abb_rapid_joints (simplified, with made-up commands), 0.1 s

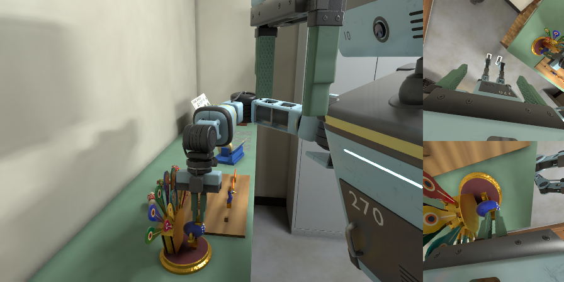R joints 119 66 -103 123 93 -74 -12, 412 -272 124, 6 16 -98, -93 38 0, 8. L joints 151 23 -81 88 -50 113 -103, 365 94 486, 0 0 -100, 0 -100 0, 110. Torso joints 462. Base. Camera 503 379 525, -18 -94 -28, -98 20 -1
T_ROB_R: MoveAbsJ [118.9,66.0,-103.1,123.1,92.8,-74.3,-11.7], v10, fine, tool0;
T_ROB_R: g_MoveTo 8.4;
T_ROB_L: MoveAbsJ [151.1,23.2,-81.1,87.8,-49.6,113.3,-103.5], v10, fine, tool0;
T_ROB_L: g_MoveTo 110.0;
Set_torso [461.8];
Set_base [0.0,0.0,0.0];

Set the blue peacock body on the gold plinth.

T_ROB_R: MoveAbsJ [118.2,66.1,-103.3,123.0,92.6,-73.7,-11.9], v40, fine, tool0;
T_ROB_R: g_MoveTo 0.0;
T_ROB_L: MoveAbsJ [151.1,23.3,-81.1,87.9,-49.6,113.3,-103.4], v10, fine, tool0;
